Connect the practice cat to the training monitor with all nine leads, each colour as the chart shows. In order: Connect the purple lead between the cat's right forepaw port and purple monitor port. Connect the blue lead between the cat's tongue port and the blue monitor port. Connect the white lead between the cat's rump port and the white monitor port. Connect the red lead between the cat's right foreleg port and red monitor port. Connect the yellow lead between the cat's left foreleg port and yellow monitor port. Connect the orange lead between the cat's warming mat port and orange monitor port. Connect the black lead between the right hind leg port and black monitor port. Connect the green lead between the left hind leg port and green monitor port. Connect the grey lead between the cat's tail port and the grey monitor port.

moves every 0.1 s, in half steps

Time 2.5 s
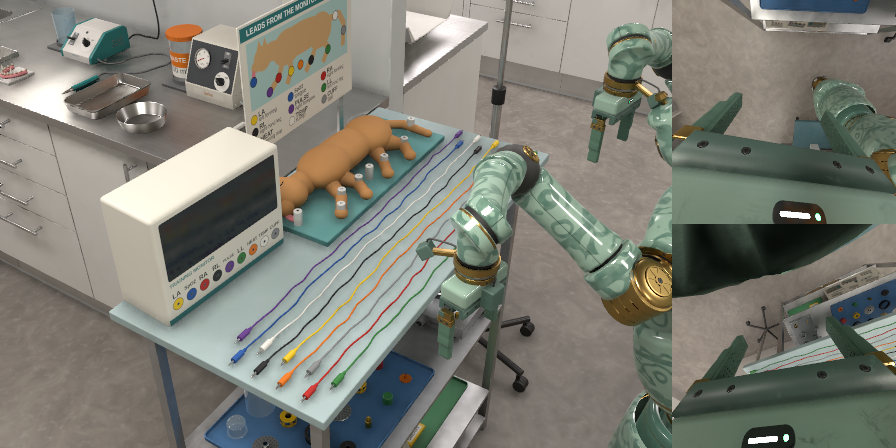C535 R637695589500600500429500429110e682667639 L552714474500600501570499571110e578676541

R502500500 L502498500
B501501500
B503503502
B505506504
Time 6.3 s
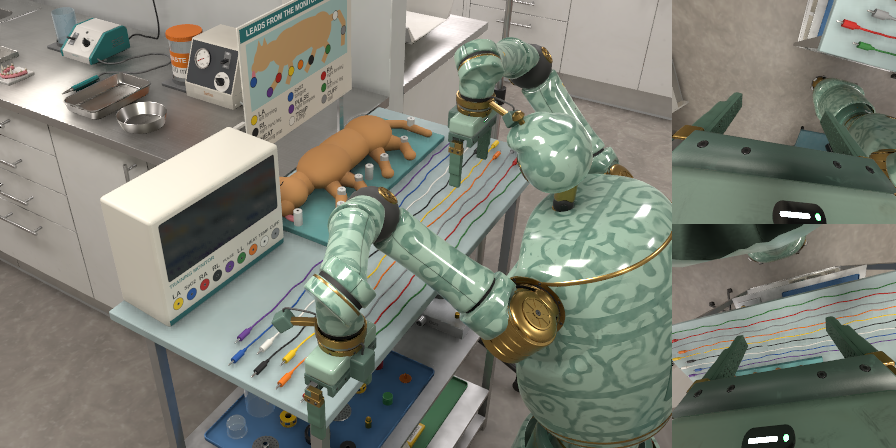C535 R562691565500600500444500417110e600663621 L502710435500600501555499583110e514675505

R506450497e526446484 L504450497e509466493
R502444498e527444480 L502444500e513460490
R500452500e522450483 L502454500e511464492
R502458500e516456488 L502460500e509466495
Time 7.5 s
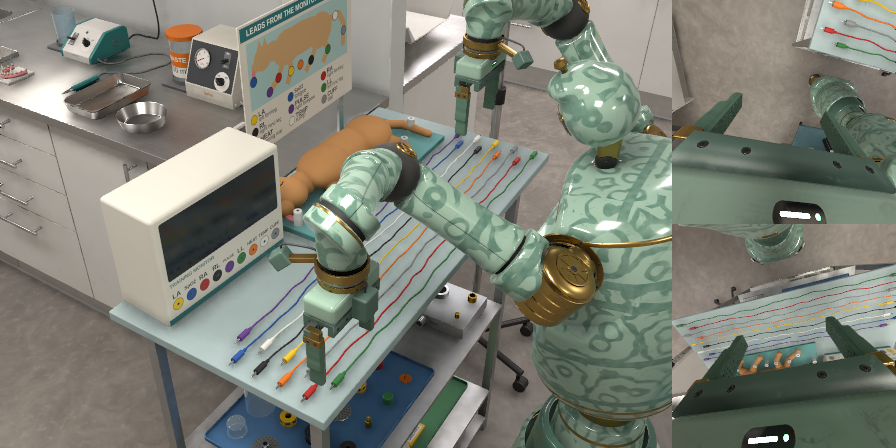C535 R563663564500600500445500417110e611633613 L502682435500600501555499583110e520652501

R500458500e510456488 L498458502e510466497
R500458500e510456488 L498460502e508466497
R498460500e509458489 L500460500e508466497
R498464502e507460491 L500464500500500500500e506470497
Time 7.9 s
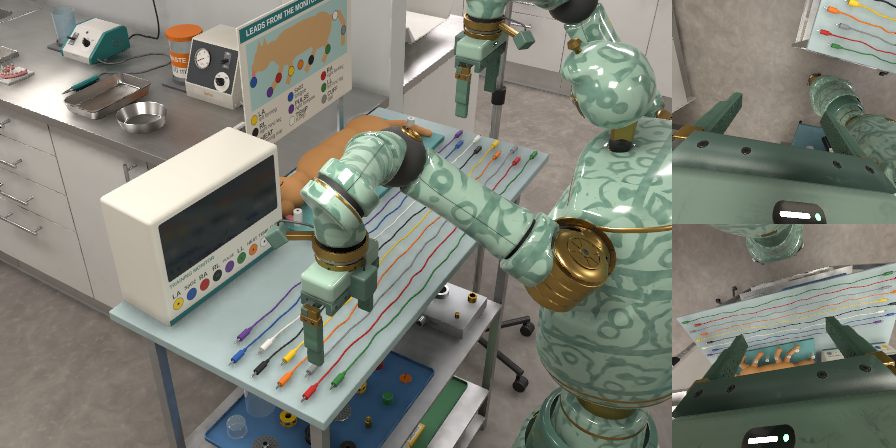C535 R562655565500600500444500417110e613624610 L502674435499600501555499583110e522645501

R498474502500500500500e506466497 L500474502e502478500
Re502480500 L498486502
hold
hold
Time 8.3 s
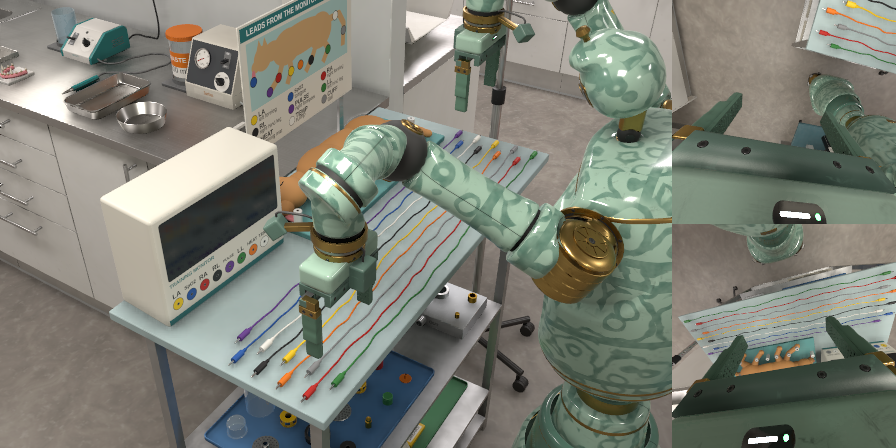C535 R562653565500600500444500417110e614620610 L501672435500600501555499583110e522643501

R500496500500500500500 L500498500500500500500
hold
hold
L502498500
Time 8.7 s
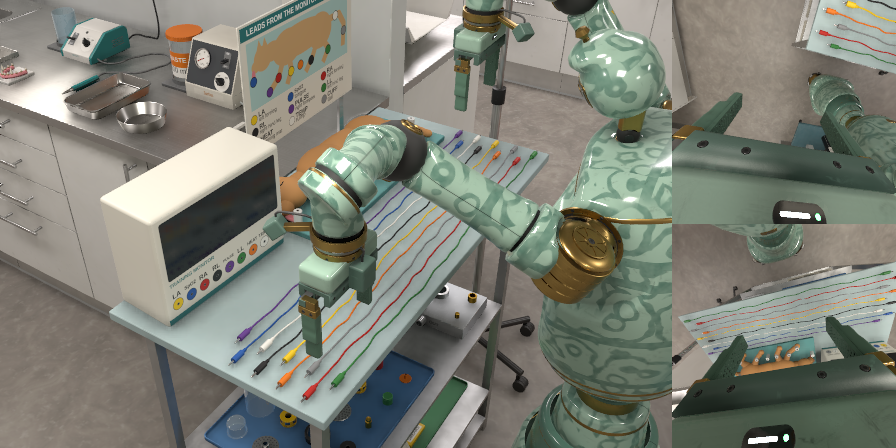C535 R562652565500600500444500417110e614619610 L501672436500600501555499583110e522642501

L506500497497498496500
L515502494497494492500
L525506488496490486500
L534510483493488481500
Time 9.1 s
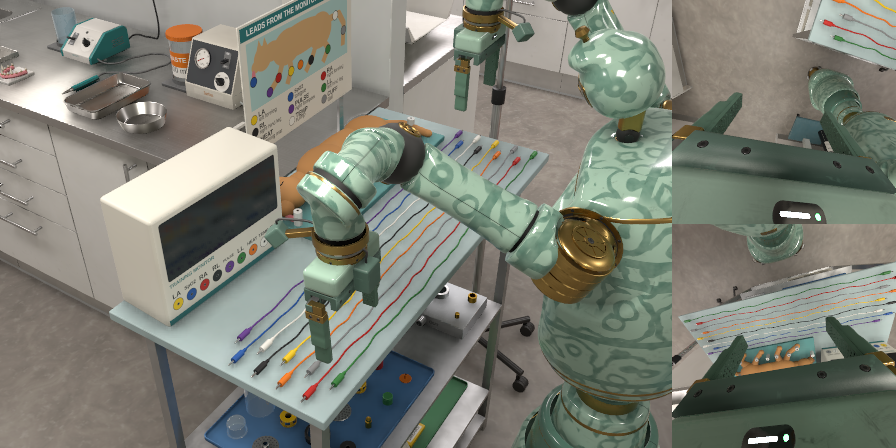C535 R562652565500600500444500417110e614619610 L505673434507600499551497586110e522644500

L542510480491484477500e485526494
L552508479488478471500e481536493
L560506480485474466500e481538493
L570502480482472460500e481542493
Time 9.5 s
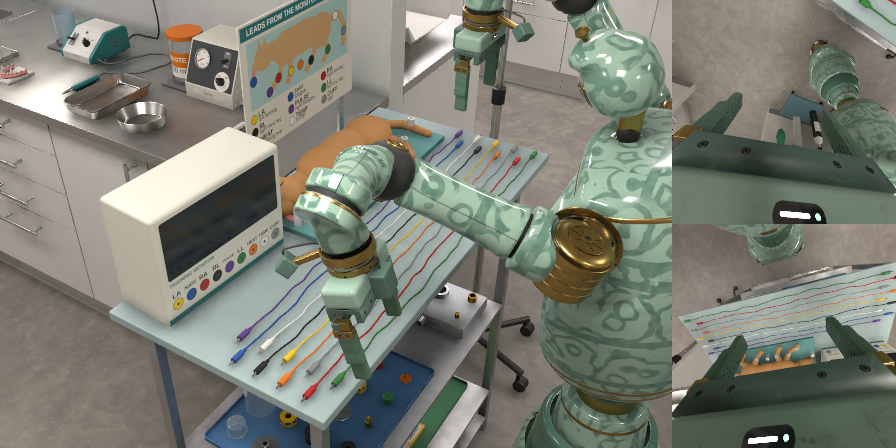C535 R562652565500600500444500417110e614619610 L514674430526596493538496593110e518650499

L578494481482468456500e481548491
L585484484479462452500e479550483
L588472492475458449500e479558481
L587460502470456446500e481562482
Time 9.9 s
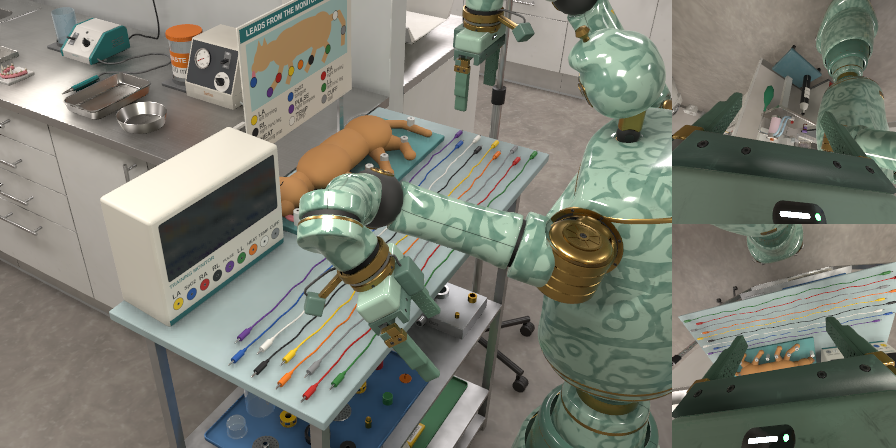C535 R562652565500600500444500417110e614619610 L534670427563577491508505600110e514661496

L583450515467452440500e483568478
L577438528465446438500e486572474
L567426543461444435500e487576467
L553420559456442433500e491578465
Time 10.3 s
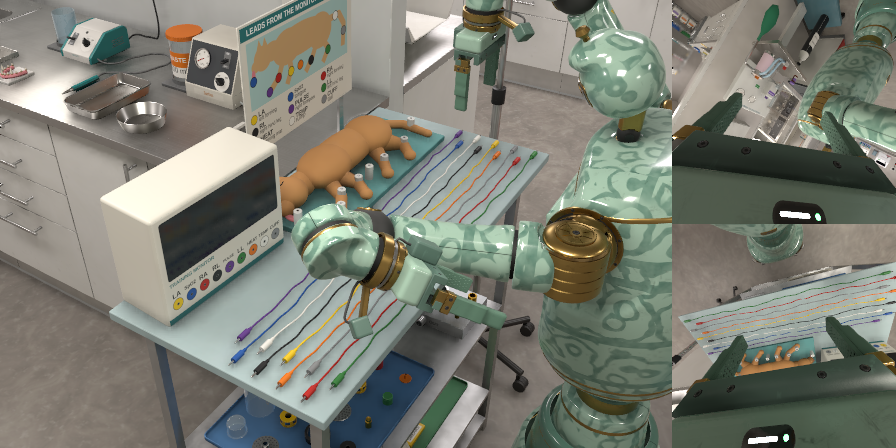C535 R562652565500600500444500417110e614619610 L549657434591541505479535591110e511675491

L531418578452438432500e496580460
L509418596450434428500
L483426609447432427500
L456438621444428429500
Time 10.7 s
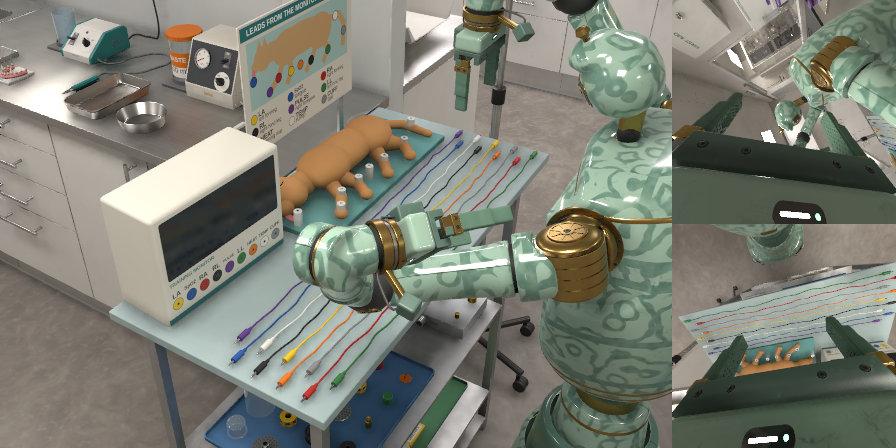C535 R562652565500600500444500417110e614619610 L550642452593506536471573562110e511692482

L423446630448424435500
L396450620463420453500
L385454591480422485500
L383464561490428512500
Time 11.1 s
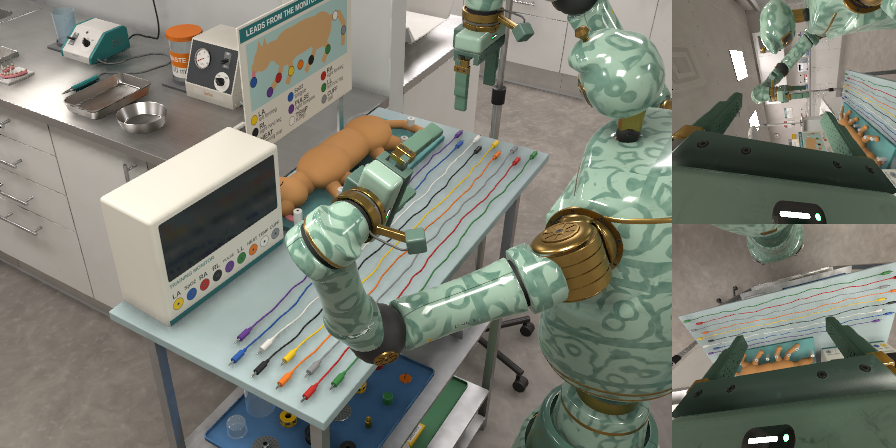C535 R562652565500600500444500417110e614619610 L527631478555497583472594522110e514699462

L381478541492430531500e531460376
L387496532487434552500
L417510526479446578500
L455516526471466599500
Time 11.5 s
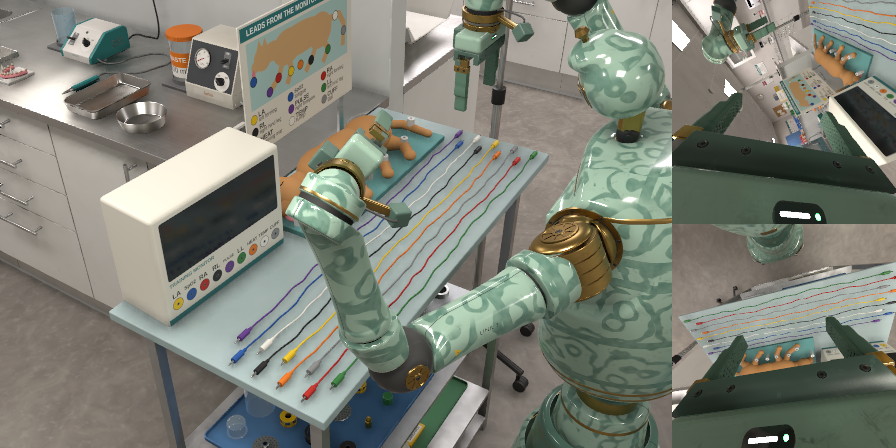C535 R562652565500600500444500417110e614619610 L507631484513522597431572493110e521689438

L484522527465486610500
L495530525459500611500
L497540523452512608500e531462459
L497554525445524597500e524466470
